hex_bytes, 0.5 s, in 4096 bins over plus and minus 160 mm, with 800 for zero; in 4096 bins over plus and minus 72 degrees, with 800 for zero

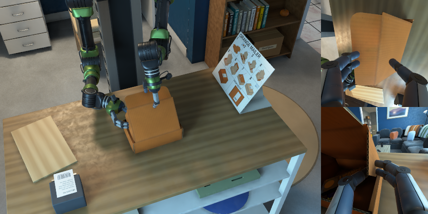R -166 1134 1061, 58 15 -80, -81 -1 -59, 0, tips 0 -7 143, 12 7 143, -12 8 145. L -58 1020 1111, -9 97 23, 34 24 -91, 67, tips 0 43 145, 12 -42 147, -12 -41 146. Base. Camera 1241, -1 70 72, 100 2 0

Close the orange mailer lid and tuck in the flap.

800800800800800800FFF8008008008008008008008008008048079AC77D8047F5A708007297E08008A57EB8008A97F3800800800
